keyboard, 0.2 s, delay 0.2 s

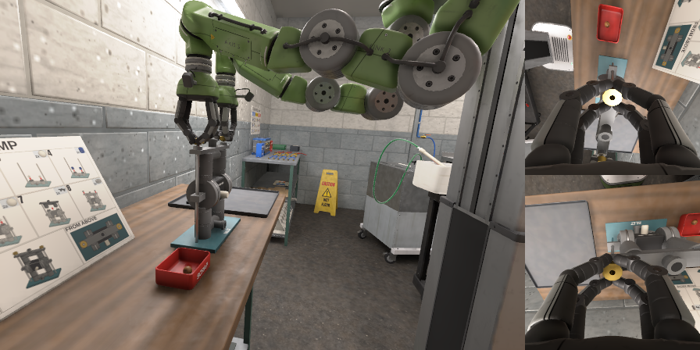R -119 40 827, 0 100 0, -23 0 -97, 1, tips 19 -7 146, 18 9 145, -18 7 145, -18 -8 144. L -153 39 640, 0 100 0, -100 0 6, 0, tips 19 7 146, 18 -8 145, -18 -9 145, -18 8 146. Base. Camera 318, 1 18 98, 100 -6 0

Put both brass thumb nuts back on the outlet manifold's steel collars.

R> w1 e23 x1 L> e23 thumb 0 1 0 index 0 -1 1 middle 0 -1 0 ring 0 1 0
